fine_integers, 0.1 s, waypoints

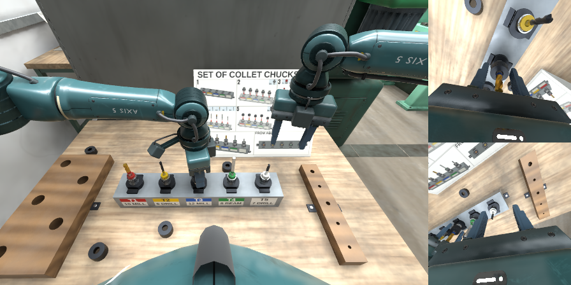R 430 -180 200, 0 -1 -100, -26 -96 0, 56. L 399 42 105, -1 0 -100, 97 23 -1, 46. Base. Head 0 44. Camera 111 0 502, 72 0 -69, 0 -100 0
42979,-18026,19980,31081,-4179,62,5555,39888,4240,10505,-19490,-24575,110,4626,0,0,0,-3,7672

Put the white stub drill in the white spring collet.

42950,-18033,20004,31079,-4178,57,5555,39859,4287,10540,-18129,-25616,133,2426,55,-36,3,23,7581
